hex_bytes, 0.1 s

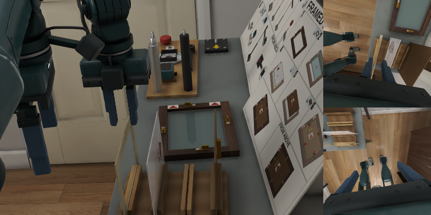R -190 362 612, 0 100 0, 11 0 -99, 110. L -108 451 823, 0 100 1, 100 0 -9, 25. Base. Camera 1415, -4 47 88, 100 9 0

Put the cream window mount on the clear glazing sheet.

800800800800800800000803804833800800800C5C800800800
